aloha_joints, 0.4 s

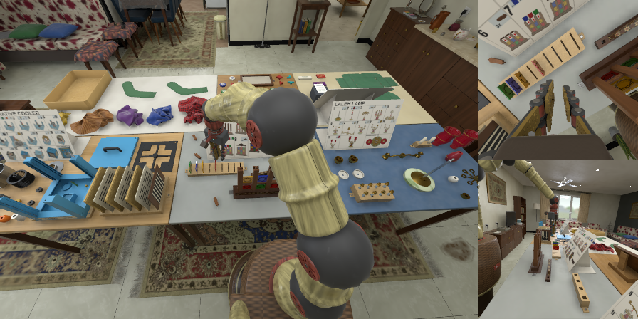R joints -29 18 27 84 0 52 58, 527 295 206, 0 -1 -100, -48 -88 1, 16. Torso joints 230. Base. Camera 3 197 915, 58 0 -81, 1 -100 0
[-0.508, 0.322, 0.473, 1.471, 0.008, 0.903, 1.004, 0.12, 0.230, 0.000, 0.000, 0.000]

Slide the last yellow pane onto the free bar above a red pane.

[-0.599, 0.573, 0.445, 1.251, 0.024, 0.885, 0.622, 0.12, 0.230, 0.000, 0.000, 0.000]
